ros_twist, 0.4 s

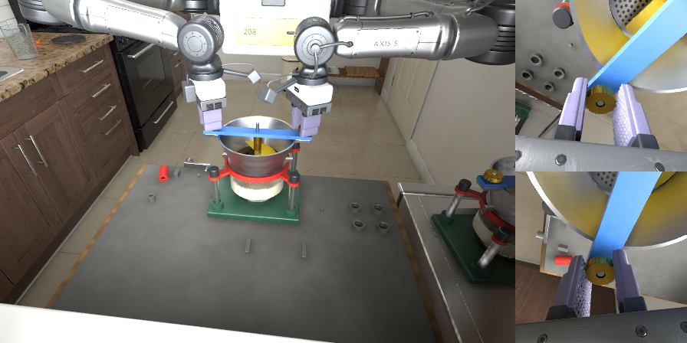R 407 -111 223, -1 0 -100, 87 48 0, 25. L 407 96 224, 0 0 -100, -88 -48 0, 28. Base. Camera 1001 64 549, -79 -9 -61, -12 99 0

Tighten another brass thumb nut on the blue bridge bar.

right_twist: {linear: {x: 0.000, y: 0.000, z: 0.000}, angular: {x: 0.00, y: 0.01, z: 0.02}}
right_gripper: {position: 0.037}
left_twist: {linear: {x: 0.000, y: 0.000, z: 0.000}, angular: {x: 0.00, y: 0.00, z: 0.03}}
left_gripper: {position: 0.037}
cmd_vel: {linear: {x: 0.000, y: 0.000}, angular: {z: 0.000}}
